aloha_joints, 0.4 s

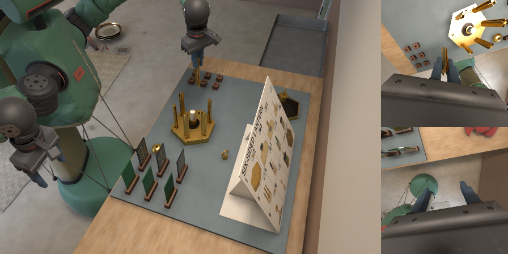R joints 71 126 -43 133 -60 104 -149, 272 -608 274, 0 0 -100, -28 -96 0, 72. L joints 121 17 -99 99 119 -86 27, 660 -125 256, 0 1 -100, -79 -61 -1, 13. Torso joints 490. Base. Camera 673 -1023 918, -4 66 -75, 100 2 -3
[2.109, 0.291, -1.731, 1.733, 2.072, -1.502, 0.470, 0.12, 1.246, 2.205, -0.753, 2.313, -1.048, 1.819, -2.606, 0.66, 0.490, 0.000, 0.000, 0.000]

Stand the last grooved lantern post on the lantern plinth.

[2.135, 0.191, -1.825, 1.692, 2.104, -1.394, 1.009, 0.00, 1.245, 2.205, -0.752, 2.315, -1.048, 1.818, -2.604, 0.66, 0.491, 0.000, 0.000, 0.000]
